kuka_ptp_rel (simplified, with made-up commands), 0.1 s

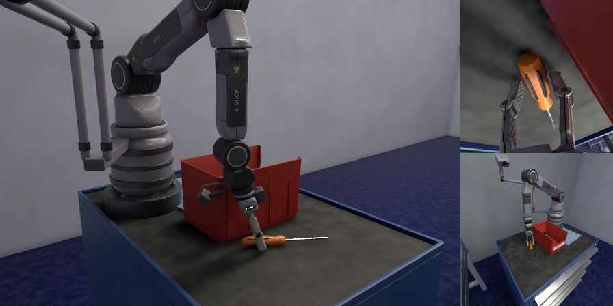R joints 47 60 120 -69 -18 13, 296 -236 23, 28 12 -95, -16 98 8, 34. Camera 256 -968 404, -2 97 -26, 100 2 -1

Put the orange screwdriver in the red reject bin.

; hold
